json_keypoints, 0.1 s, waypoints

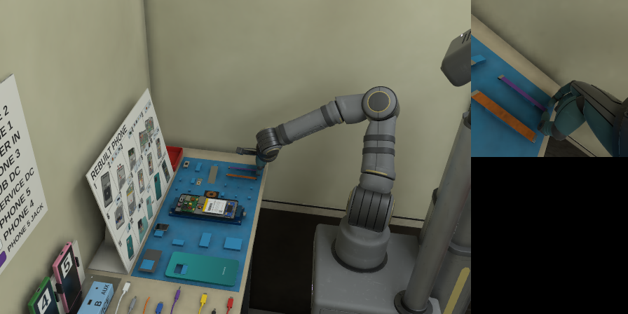R 366 -277 3, 14 1 -99, -6 -100 -2, 6, tips 14 26 91, 15 53 92, 5 36 62. Base. Camera 265 979 928, 12 -81 -57, -99 -16 3
{"arm": {"points": [350.2, -277.9, 122.0, 367.3, -263.7, 3.4, 365.7, -289.5, 2.9], "thumb": [14.4, 26.0, 90.7], "index": [14.7, 52.9, 91.9], "middle": [5.5, 36.1, 62.1]}, "base": [0.0, 0.0, 0.000]}

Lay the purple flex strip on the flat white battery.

{"arm": {"points": [351.8, -278.8, 122.7, 367.5, -264.6, 3.9, 365.7, -289.3, 3.3], "thumb": [14.4, 28.0, 90.7], "index": [14.6, 50.3, 91.9], "middle": [5.4, 36.3, 62.3]}}
